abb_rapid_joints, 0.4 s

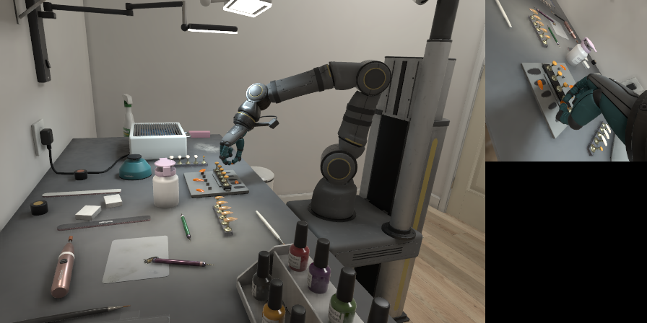R joints 30 -19 6 129 41 51 -71, 386 -35 792, 3 2 -100, 90 44 3, 0, tips 14 30 91, 15 47 92, 5 37 57. Torso joints 269. Base. Camera 611 813 1093, -28 -91 -31, -96 28 4
MoveAbsJ [29.9,-19.2,6.1,128.6,41.3,50.9,-71.2], vmax, fine, tool0;
g_MoveTo 0.0;
Set_thumb [14.4,29.8,90.5];
Set_index [15.4,47.2,91.7];
Set_middle [5.5,36.7,57.1];
Set_torso [268.9];
Set_base [0.0,0.0,0.0];

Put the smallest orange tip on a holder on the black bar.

MoveAbsJ [34.2,-22.0,11.7,130.4,40.0,46.2,-60.9], vmax, fine, tool0;
Set_thumb [14.6,31.7,89.8];
Set_index [15.5,45.4,90.9];
Set_middle [5.4,36.7,57.5];
Set_base [0.1,-0.1,0.0];
